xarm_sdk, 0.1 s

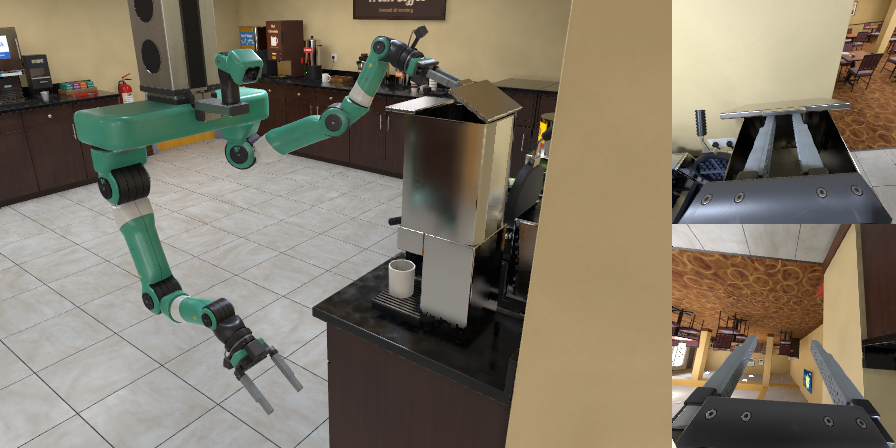R 534 -200 65, 84 0 -54, 0 100 0, 80. L 604 396 669, 95 0 -33, 0 -100 0, 25. Base. Camera 1215 -822 862, -59 71 -39, 77 64 -1
right.set_servo_cartesian([534.4, -199.7, 64.7, -180.0, 57.3, -180.0])
right.set_gripper_position(850)
left.set_servo_cartesian([604.5, 396.5, 669.4, 179.9, -71.0, 0.1])
left.set_gripper_position(265)
base.move(0.0, 0.0, 0.0)

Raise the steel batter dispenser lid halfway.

right.set_servo_cartesian([534.5, -199.6, 64.7, -180.0, 57.3, -180.0])
left.set_servo_cartesian([618.8, 396.3, 686.8, 180.8, -76.4, -0.8])
base.move(0.0, 0.1, 0.0)
